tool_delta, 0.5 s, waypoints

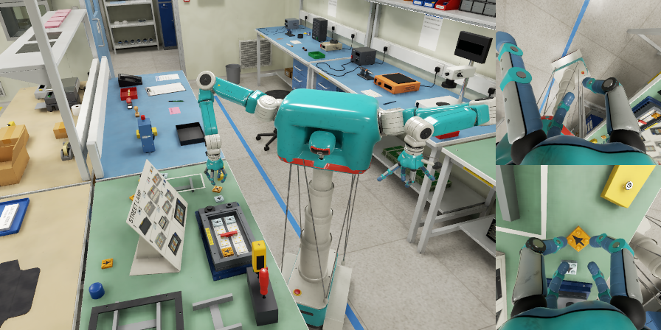R -183 1006 1486, 0 100 1, 95 0 -30, 48, tips 0 -31 123, 30 0 124, 0 31 123, -31 0 124. L 555 760 1084, 0 100 1, -1 1 -100, 22, tips 0 18 123, 95 0 110, 0 -18 124, -96 0 108. Base. Camera 1071, -1 53 85, 100 3 0

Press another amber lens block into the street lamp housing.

R500501529501500499501t500500500i500500500m500500500r501500500 L500500501500500500501t500499500i502500498m500500500r501500501 B500500500
